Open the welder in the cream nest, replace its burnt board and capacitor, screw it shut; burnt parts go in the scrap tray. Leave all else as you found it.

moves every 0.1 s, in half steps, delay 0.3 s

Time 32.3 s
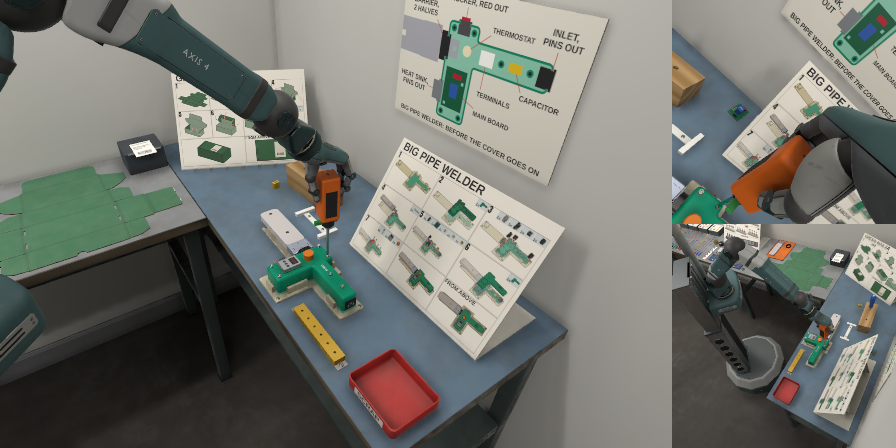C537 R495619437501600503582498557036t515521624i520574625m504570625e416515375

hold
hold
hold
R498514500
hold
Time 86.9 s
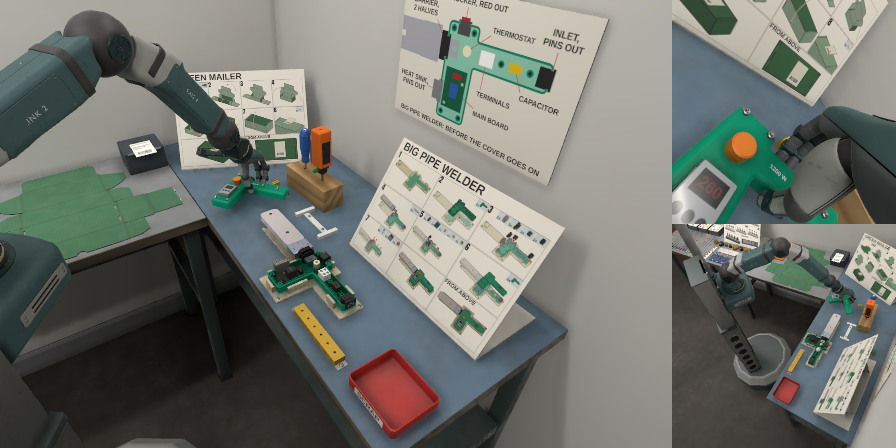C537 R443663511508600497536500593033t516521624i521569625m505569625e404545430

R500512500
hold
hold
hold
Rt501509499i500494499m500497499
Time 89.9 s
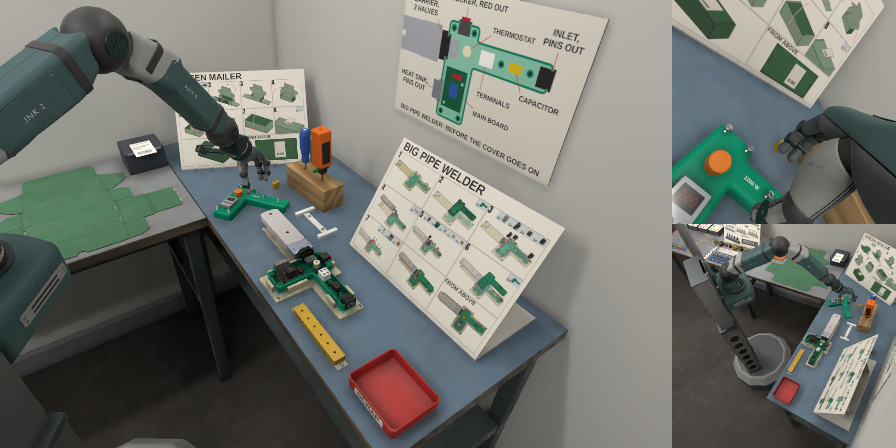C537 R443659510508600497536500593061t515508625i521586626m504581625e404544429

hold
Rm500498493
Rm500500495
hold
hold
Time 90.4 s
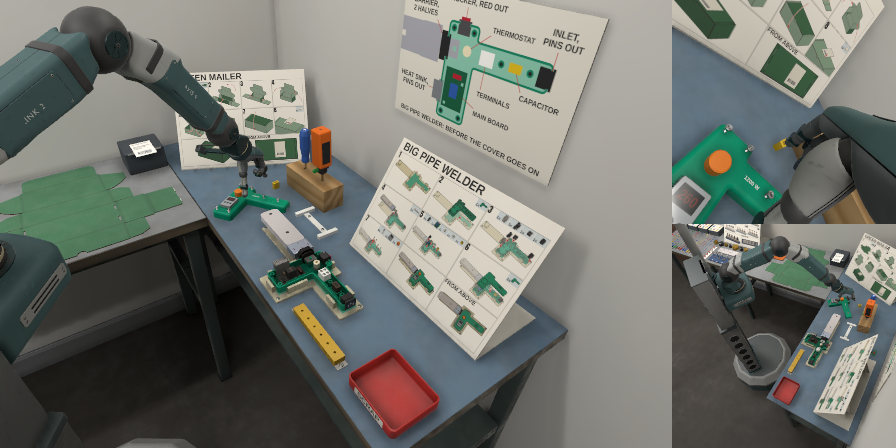C537 R443659510508600497536500593069t515488623i516601625m506543578e404544429

hold
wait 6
R509500473502504500500t500515501i499490500
R521500446502508500500t500517499i499489500
R530498423502512500500t500515497
R535500410502516500500t500510492i500491489
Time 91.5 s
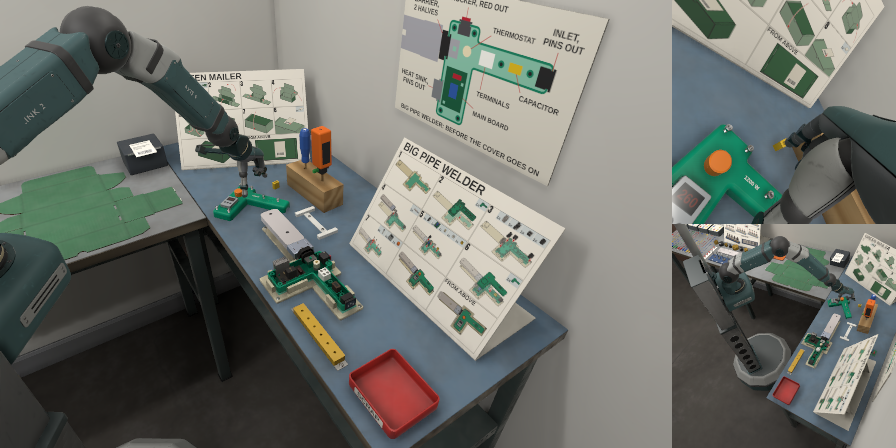C537 R443659510508600497536500593069t515488623i516601625m506544574e404544429

R537500404502518500500t500512484i501488482
R539500404502518500500t500510486i501490484
R541500403502518500500t500511490i501491491
R540500401502518500500t499500499i499500500
R538500402502520500500t501506498i501494498m500500498
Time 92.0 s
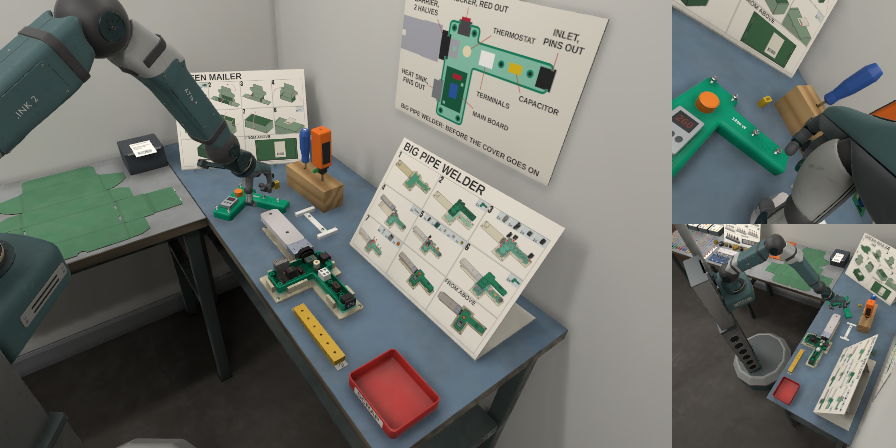C537 R452659486508600499549497587031t516515610i516578610m506544574e409534420

R540500401502520500500t500501499i500498499m501500500
R541500403502522500500t501505498i501494498m500500499
R541500403502522500500t500502500i500499501m500500501
R538500402502522500500t500501500i500497500
R538500402502524500500i500501501
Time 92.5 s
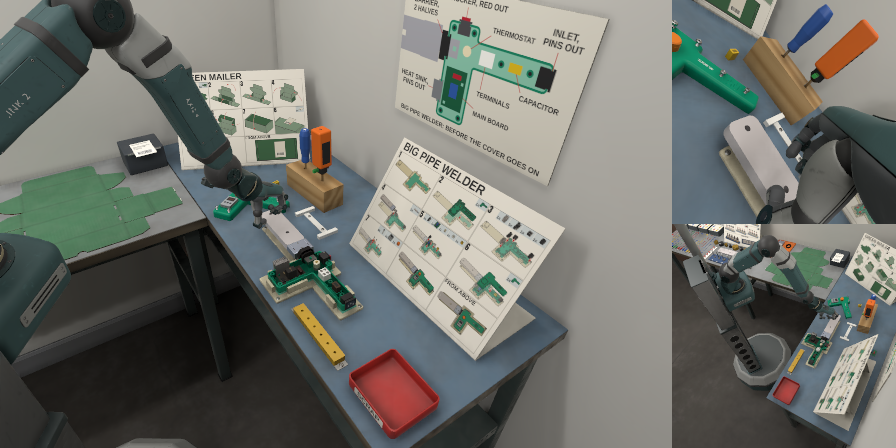C537 R461659464508600500563495578022t516521606i517573607m506544573e415529412

R539500404502524500500
R539500406502524500500
R532500420502520500500
R524500439502514500500
R515500466500508500500
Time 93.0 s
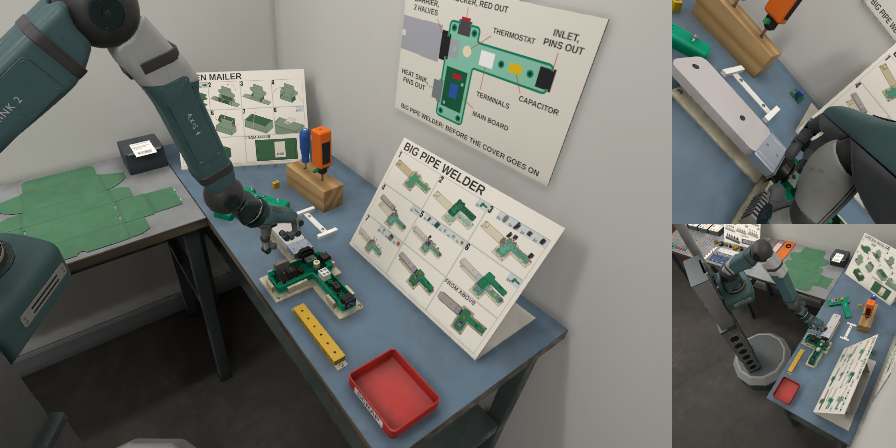C537 R470659439508600502578493563020t516522606i517571608m506544574e422526401

hold
R502500496
hold
hold
hold
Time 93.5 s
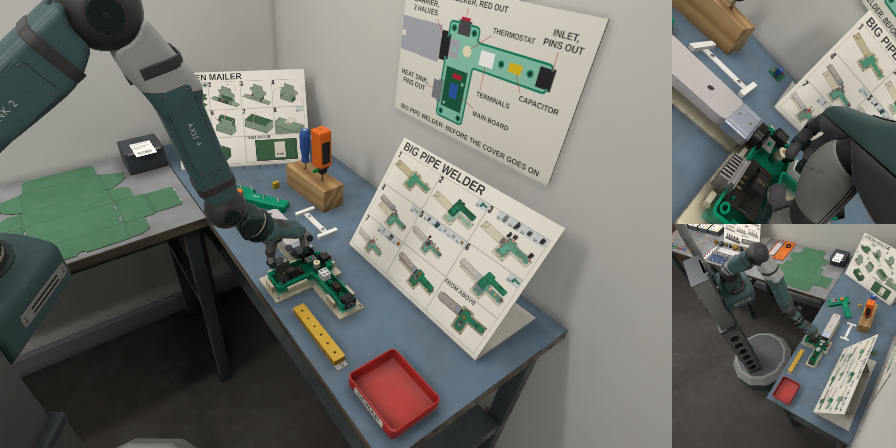C537 R475659429508600502583492555020t516522606i517572608m506544574e425525395

R500518500t500501500i500498499
R500534500t501503500i501496499m500500498
R502538500t501501500i500499499m500499500
R502532500500500498500i500501500m500500501
R500528500
R500522500
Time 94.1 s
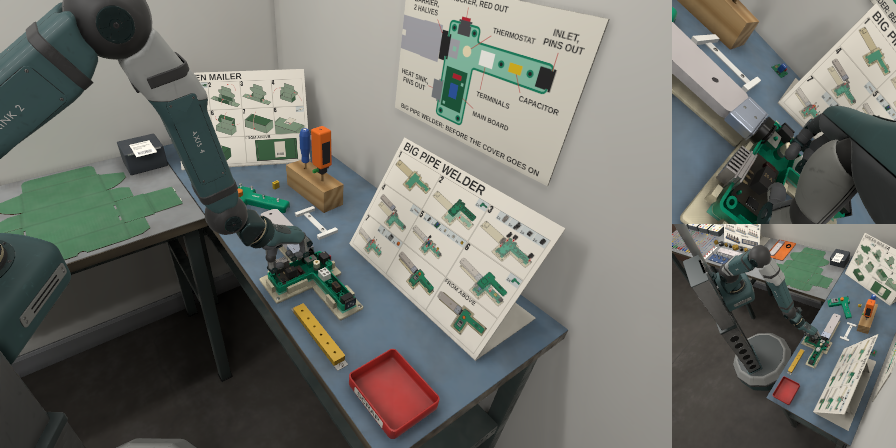C537 R475664429508600502583493555018t517524606i517569607m506544573e427528396

R500512500
hold
R500500500
hold
R500500500500500500500t500504501i500496501
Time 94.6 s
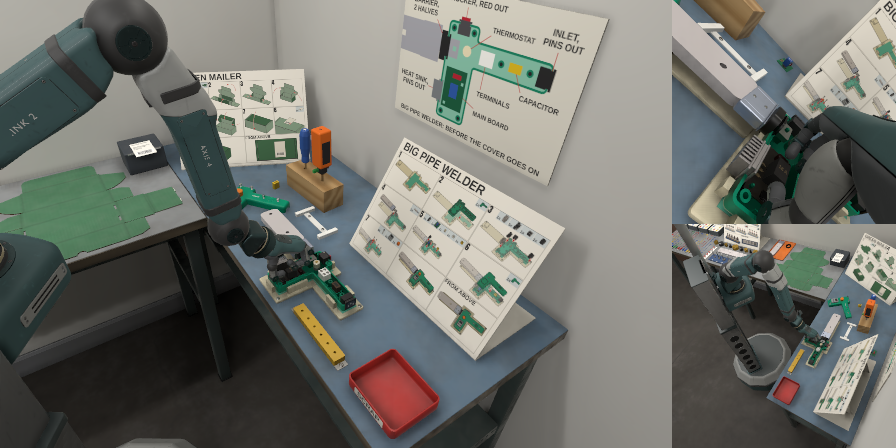C537 R475669429508600502583492555019t517523606i517571607m506544575e430533398

hold
Rt500504500i500495500
Rt500503500i500495500
Ri501495500
Ri501495500
Rt501502500i501495500
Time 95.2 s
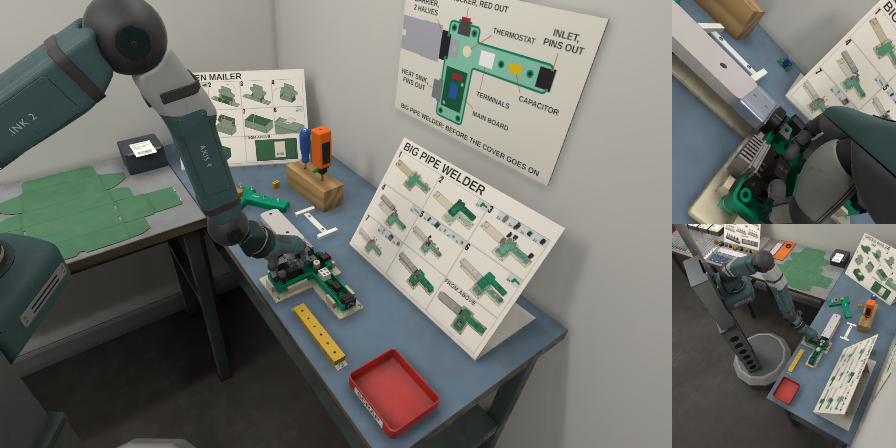C537 R475669429508600502583492555014t517527607i517567608m506544575e430533397

Rt500500499i500498499
Rt500502498i500497498m500500498
Rt500505497i501494496m500500497
Rt500506498m500500497
Rt501507498i502492497m500500497
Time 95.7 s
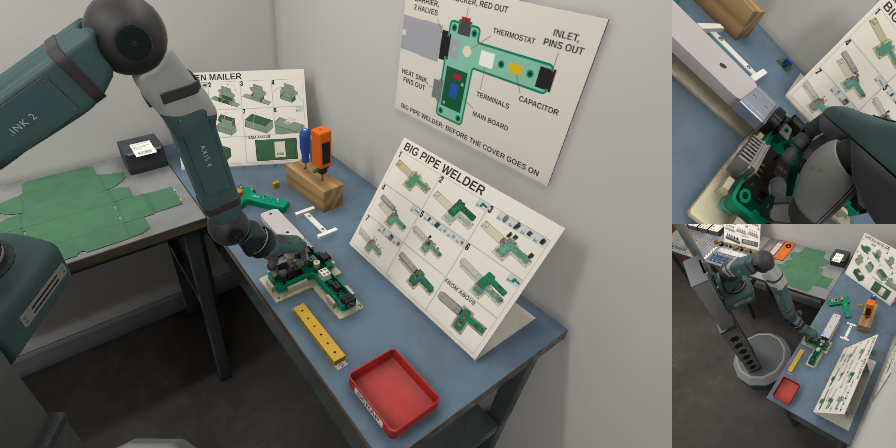C537 R475669429508600502583492555010t517528607i518562608m506544574e430533397

Ri501492497m500500497
Rm500500497
Rm500500497
hold
R500494500m500500497
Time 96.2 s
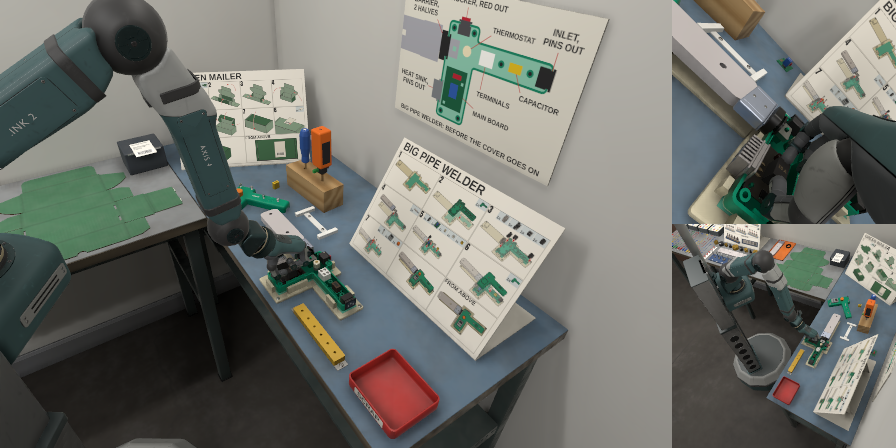C537 R475669429508600502583492555008t518530607i518562608m506544570e430533397

R500486502
R500476500m500500497
R500466500
R500458500
R500458500m500501498
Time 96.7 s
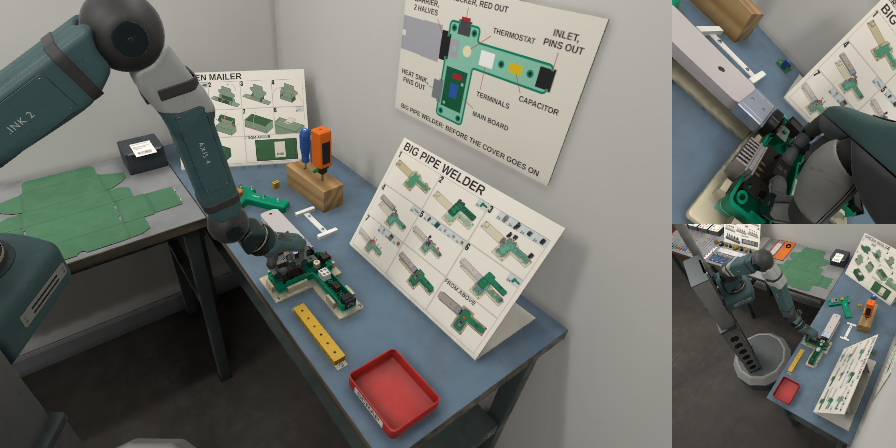C537 R475667429508600502583492555008t518530607i518562608m506544565e430532397

R500472500
hold
hold
hold
R516500476500506500500
